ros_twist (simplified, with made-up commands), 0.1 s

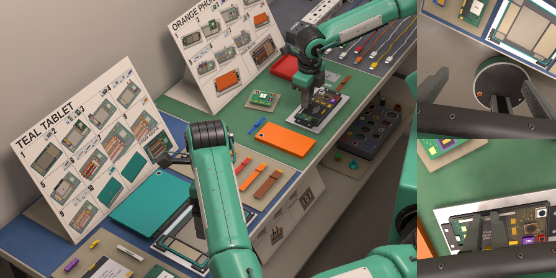R 458 -420 33, 1 0 -100, -27 -96 0, 13. L 511 246 227, 0 0 -100, 0 -100 0, 110. Base. Camera 137 1173 1318, 28 -70 -66, -94 -34 -4

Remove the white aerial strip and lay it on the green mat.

right_twist: {linear: {x: -0.001, y: -0.003, z: 0.038}, angular: {x: 0.00, y: 0.00, z: 0.00}}
right_gripper: {position: 0.000}
left_twist: {linear: {x: 0.000, y: 0.000, z: 0.000}, angular: {x: 0.00, y: 0.00, z: 0.00}}
left_gripper: {position: 0.110}
cmd_vel: {linear: {x: 0.000, y: 0.000}, angular: {z: 0.00}}
